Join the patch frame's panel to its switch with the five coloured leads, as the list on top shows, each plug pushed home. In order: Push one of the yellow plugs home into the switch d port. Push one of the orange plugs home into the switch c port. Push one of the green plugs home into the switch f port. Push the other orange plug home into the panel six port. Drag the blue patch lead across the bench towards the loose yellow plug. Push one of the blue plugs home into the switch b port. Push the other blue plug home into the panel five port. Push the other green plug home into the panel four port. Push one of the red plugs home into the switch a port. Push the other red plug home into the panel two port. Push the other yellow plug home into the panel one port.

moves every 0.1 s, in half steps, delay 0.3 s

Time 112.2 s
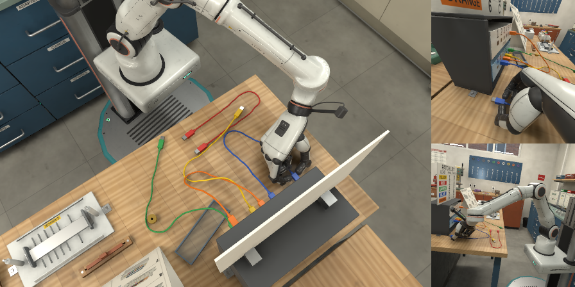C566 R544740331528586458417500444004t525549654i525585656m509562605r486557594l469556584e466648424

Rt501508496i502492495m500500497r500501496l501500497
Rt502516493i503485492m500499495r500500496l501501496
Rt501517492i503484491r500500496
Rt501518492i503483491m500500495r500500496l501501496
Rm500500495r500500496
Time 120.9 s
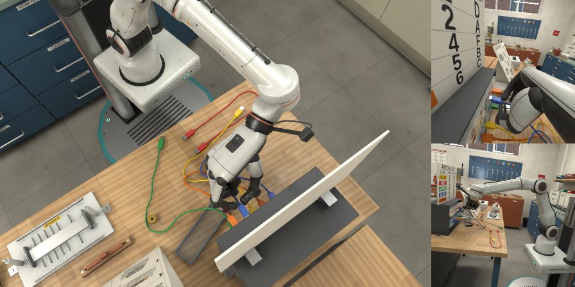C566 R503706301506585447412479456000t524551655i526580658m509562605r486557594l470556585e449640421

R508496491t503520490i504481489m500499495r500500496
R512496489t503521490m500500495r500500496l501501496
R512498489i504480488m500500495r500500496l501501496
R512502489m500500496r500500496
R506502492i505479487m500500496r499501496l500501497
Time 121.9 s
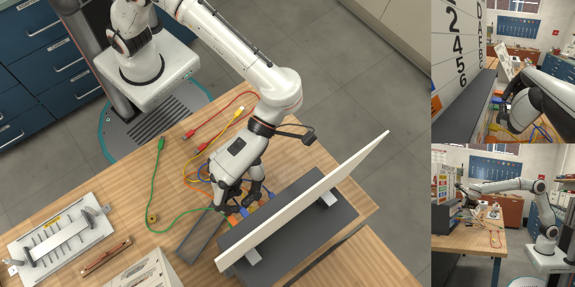C566 R504705299507584447412480457000t523552655i526580658m509561593r486557583l470558575e450641419

Ri504480488m500502498
Rt503521489i504479487r500502499
R497500500m500501499
Rt502518491i503482489m500500502r500501501l501499502
Rt501509495i501492494m500499508r500497504l501499504
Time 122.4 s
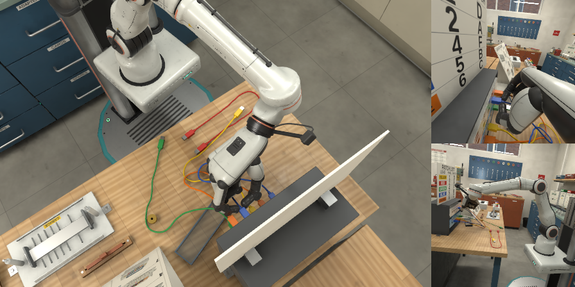C566 R503705300506585447412479456000t525552655i527580658m509564589r486560580l469559572e450641420

Rt500500499i500502498m499500509r499499508l500499507
Rt500498500i500504499m499499512r500498511l501497508
Rt500497500i499504500l500499504
Rm500499505r500498504l500500502
Rt500499500m500500503r500500502l500500502
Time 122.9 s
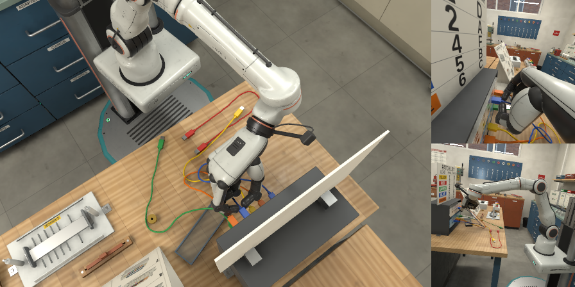C566 R503705300506585447412479456000t524551654i526582656m509563599r486558589l469557580e450641420

Rl501499504
Rl501499503
Ri500499500
hold
R497494503
R495488506
R490478512
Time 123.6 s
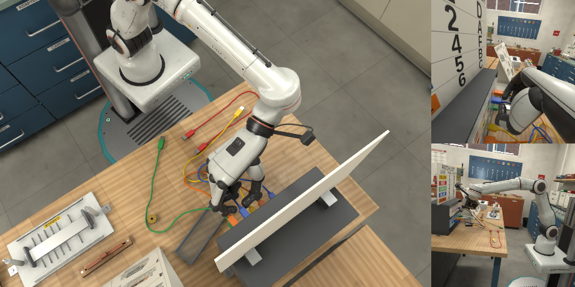C566 R503705299506585447412479456003t524549654i525584657m509561606r486557594l470556585e450641420

R483466517499498502500t500499500i500501499
R479464516497490503500t500498500i500502499
R477472509496482507500t500499500i500501500
R473482501495474509500t500497500i499503500
R471490494494468510500t500499500i499501500
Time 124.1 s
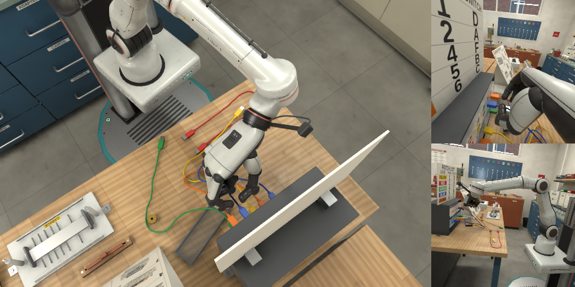C566 R500699302507584446414478454004t524548655i526585656m509562606r486557594l470556585e445638424

R467492496492466512500t500496500i499504500
R469494497491466511500
R467494498492464509500t500497500
R463496500494464508500
R461498503494464508500
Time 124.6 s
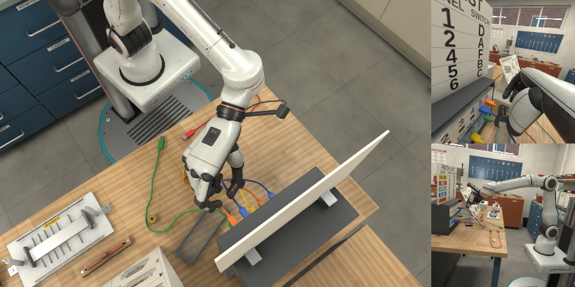C566 R493696301516582445437465431011t524544654i525590656m509562606r486557594l470556585e432632434

R461500506494464508500
R461502509495464506500
R460506510498464506500
R457508513498464506500
R457510516499466507500
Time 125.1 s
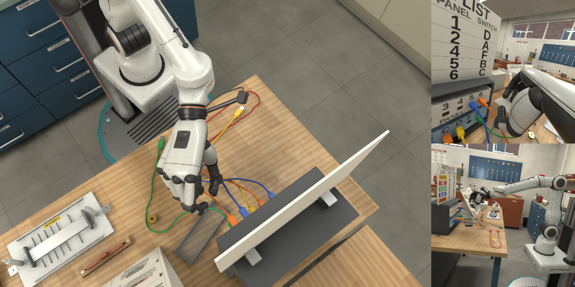C566 R484696302527581448464458417012t524543654i525590657m509562606r486557594l470556585e419630447

R459512520502466507500
R462512520500468506500
R459514523503468505500
R460522529506468508500
R460526532509468508500
